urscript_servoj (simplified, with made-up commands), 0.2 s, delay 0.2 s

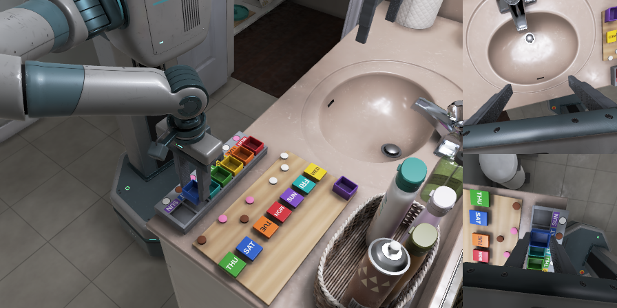R joints 120 52 -123 124 -80 73 -31, 495 -283 73, 0 0 -100, -99 -10 0, 43. L joints 114 49 -91 106 110 -102 58, 550 282 244, 0 0 -100, 0 -100 0, 128. Torso joints 585. Camera 899 -579 726, -47 48 -74, 71 70 0
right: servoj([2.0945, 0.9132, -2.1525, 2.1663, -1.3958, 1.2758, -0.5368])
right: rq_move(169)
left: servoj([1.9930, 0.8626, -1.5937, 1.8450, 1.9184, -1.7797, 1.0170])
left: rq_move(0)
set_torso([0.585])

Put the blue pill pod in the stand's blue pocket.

right: servoj([2.0646, 0.9094, -2.1599, 2.1684, -1.4283, 1.2549, -0.5243])
right: rq_move(181)
